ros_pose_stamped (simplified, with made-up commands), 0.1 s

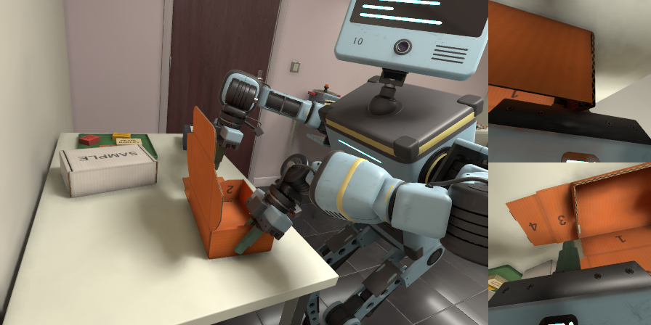R 566 -123 928, 23 0 -97, 1 100 0, 0. L 576 123 847, 57 -1 -82, 2 100 0, 10. Base. Camera 818 566 1253, -41 -83 -38, -91 38 16
right_pose: {position: {x: 0.5665, y: -0.1228, z: 0.9283}, orientation: {x: 0.007, y: 0.994, z: 0.000, w: 0.114}}
right_gripper: {position: 0.0000}
left_pose: {position: {x: 0.5762, y: 0.1228, z: 0.8472}, orientation: {x: 0.007, y: 0.955, z: -0.004, w: 0.297}}
left_gripper: {position: 0.0097}
base: {forward: 0.0000, left: 0.0000, turn_left: 0.000}

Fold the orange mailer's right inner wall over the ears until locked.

right_pose: {position: {x: 0.5660, y: -0.1730, z: 0.9230}, orientation: {x: -0.002, y: 0.997, z: -0.001, w: 0.082}}
left_pose: {position: {x: 0.5782, y: 0.1254, z: 0.8274}, orientation: {x: 0.007, y: 0.952, z: 0.000, w: 0.305}}
left_gripper: {position: 0.0080}
